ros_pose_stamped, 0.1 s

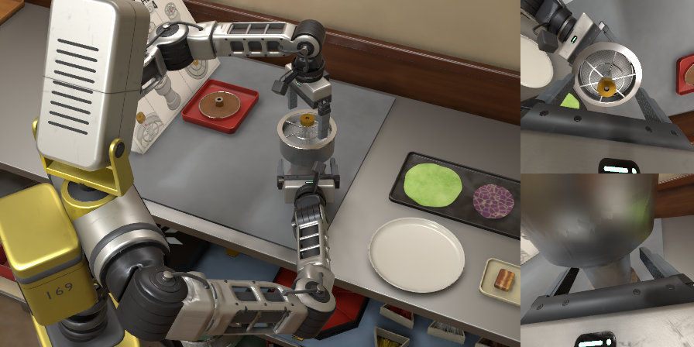R 551 157 83, 47 87 -17, 88 -47 0, 110. L 551 158 226, 0 0 -100, -4 100 0, 110. Base. Camera -73 -859 1250, 31 63 -71, 88 -47 -3
right_pose: {position: {x: 0.5513, y: 0.1565, z: 0.0827}, orientation: {x: -0.658, y: -0.393, z: -0.551, w: 0.330}}
right_gripper: {position: 0.1100}
left_pose: {position: {x: 0.5508, y: 0.1579, z: 0.2257}, orientation: {x: -0.022, y: 1.000, z: 0.002, w: 0.000}}
left_gripper: {position: 0.1100}
base: {forward: 0.0000, left: 0.0000, turn_left: 0.000}

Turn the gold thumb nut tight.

right_pose: {position: {x: 0.5414, y: 0.1389, z: 0.0859}, orientation: {x: -0.658, y: -0.393, z: -0.551, w: 0.330}}
left_pose: {position: {x: 0.5485, y: 0.1576, z: 0.2458}, orientation: {x: -0.022, y: 1.000, z: 0.001, w: 0.001}}
base: {forward: -0.0003, left: 0.0000, turn_left: 0.000}
